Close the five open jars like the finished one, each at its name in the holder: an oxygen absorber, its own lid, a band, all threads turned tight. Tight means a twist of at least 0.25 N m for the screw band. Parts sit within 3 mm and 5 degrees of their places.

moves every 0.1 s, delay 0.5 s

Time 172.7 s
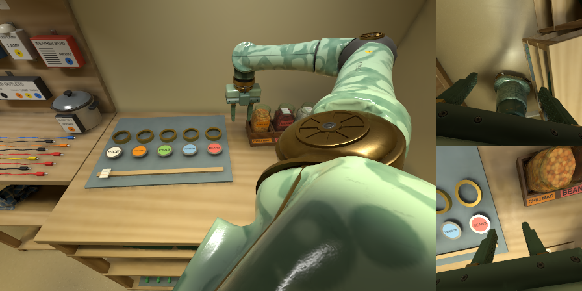C545 R513610389501600500600499506046e569539346 L366603261503600498550501586110e426574233 E441545

R453514478501500501500e467514510
R453514478e463512509
R453513478e461513507
R453513478e458514505
R453513478
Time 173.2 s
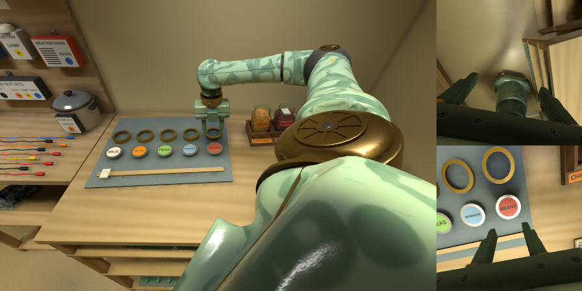C545 R488618377501600500600499506046e554547353 L366603261503600498550501586110e426574233 E441545

R453513479
R453513478
R453513478
R454512479
R460511481
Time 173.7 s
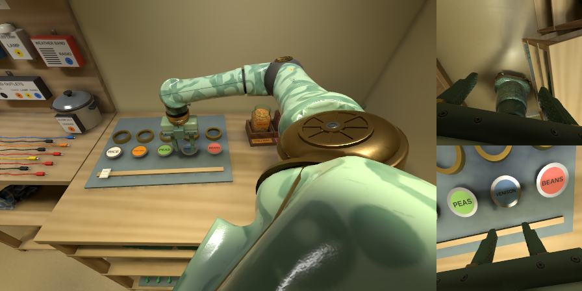C545 R462625365500600500600500506046e532554356 L366603261503600498550501586110e426574233 E441545

R470508485
R481505491
R492502497
hold
hold
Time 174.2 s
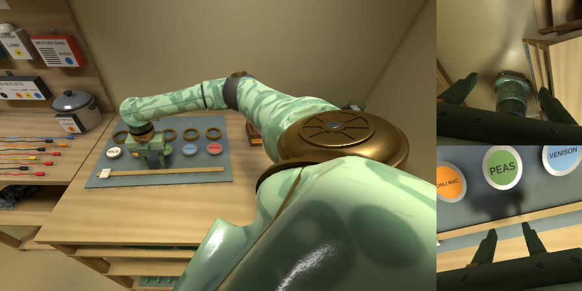C545 R438633354501600500600499506046e508561352 L366603261503600498550501586110e426574233 E441545

hold
B501500500
B503502500
B507504500
B511506500
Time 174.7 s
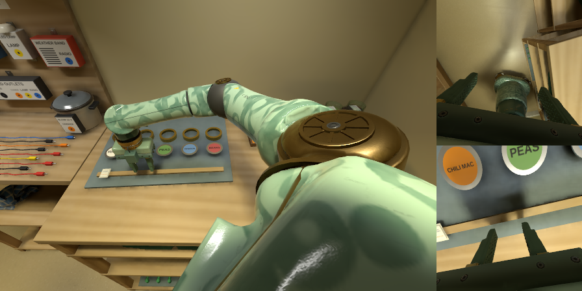C545 R433634352500600500600500506046e503562350 L366603261503600498550501586110e426574233 E441545

B514507500
B517509500
B520510500
R500499499501500500500 B522512500
B523512500
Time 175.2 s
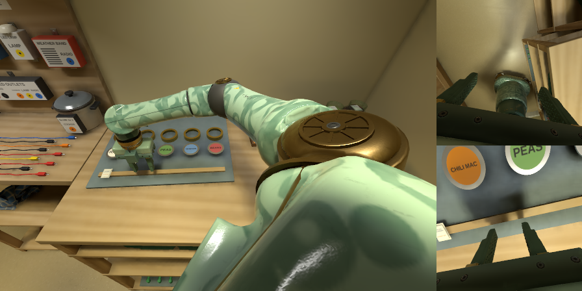C545 R432634352500600500600500506046e503563350 L366603261502600498550501586110e425574233 E441545

B524513500
B524513501
B524513500
B523512500
B522512500
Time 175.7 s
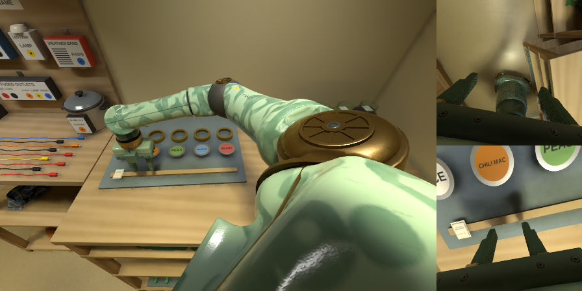C545 R433634352500600501600500506046e504562350 L366603261503600498550501586110e426574233 E441545

B520511500
B517509500
B515507500
B511506500
B508504500
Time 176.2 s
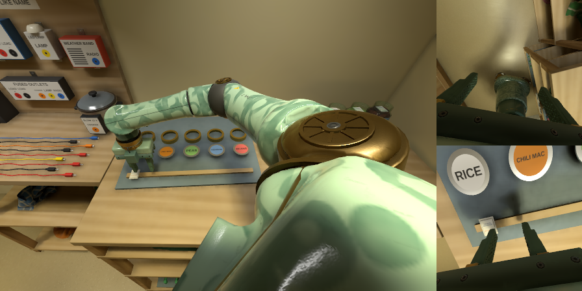C545 R433634352500600501600500506046e503562350 L366603261503600498550501586110e426574233 E441545

hold
hold
hold
hold
hold
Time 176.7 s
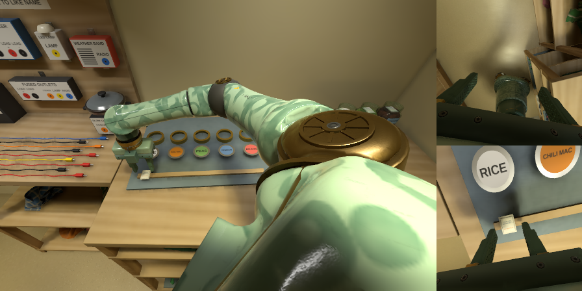C545 R433634352500600501600500506046e504562350 L366603261503600498550501586110e426574233 E441545

R500501500
R500508499
R500515498500501500500
R500516498
R501514500
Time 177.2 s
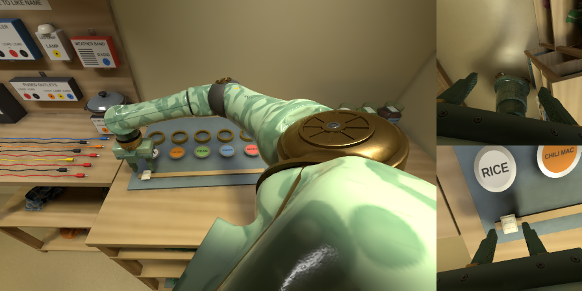C545 R433634352500600501600500506046e503562350 L366603261503600498550501586110e426574233 E441545

R501508500
hold
hold
hold
R500500500500500500482
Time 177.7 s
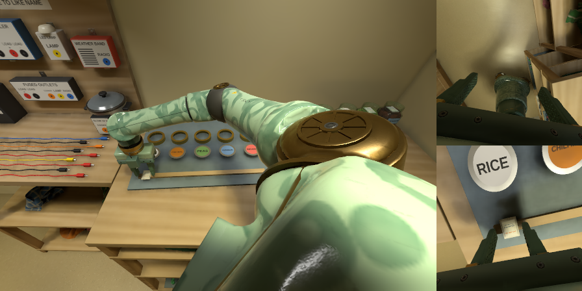C545 R433641351500600500600500505046e502566349 L366603261503600498550501586110e426574233 E441545

hold
hold
hold
hold
hold
R503491500
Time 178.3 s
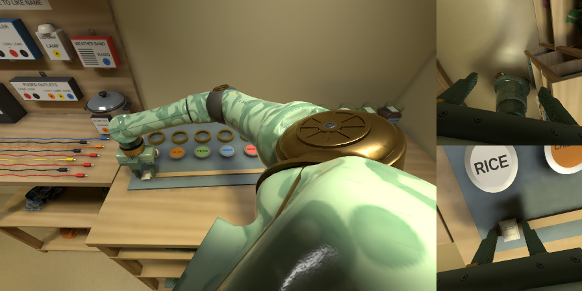C545 R432641351500600501600500505029e502566349 L366603261503600498550501586110e426574233 E441545

R507482502
R520481508
R534485513
R545487517499499500500
R549487519
R551487520
R552487520
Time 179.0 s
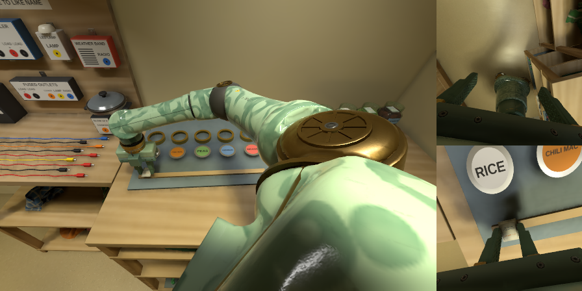C545 R437636353500600501600500505030e507563351 L366603261503600498550501586110e426574233 E441545

R553488520
R552488519
R552487519
R551487519499500499500
R551488520
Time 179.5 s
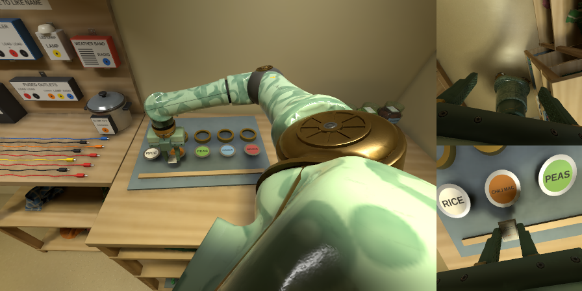C545 R462629363499600500600501506030e532556356 L366603261503600498550501586110e426574233 E441545

R551488520
R551488520499499500500
R552487520
R551487520
R550488519
